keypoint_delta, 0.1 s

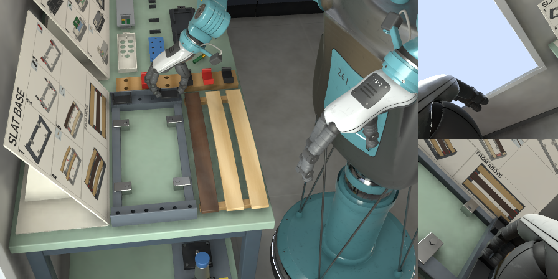R -85 913 1045, 0 100 0, -99 0 -13, 41, tips 15 19 124, 21 75 125, 4 75 125. L 192 564 515, 0 100 0, 89 0 46, 96, tips 15 12 123, 21 -106 124, 4 -106 125. Base. Camera 961, 1 72 69, 100 -2 0

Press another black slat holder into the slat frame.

R500511501486500498515500502t504541484i499472491m501484496 L500500500 B500500500
